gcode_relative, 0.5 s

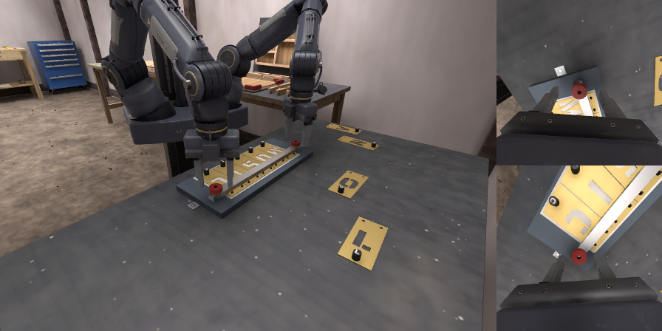R 575 -99 62, -1 0 -100, 45 89 0, 55. L 451 233 60, -1 0 -100, 100 -3 -1, 78. Base. Camera 1036 -268 372, -77 42 -48, 48 88 0

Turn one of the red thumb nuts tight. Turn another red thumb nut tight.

T1 G91 G1 X-0.2 Y-0.3 Z81.7 A0.0 B0.0 C0.0 S90.0
T2 G91 G1 X0.3 Y-0.5 Z82.2 A0.0 B0.0 C0.0 S90.0
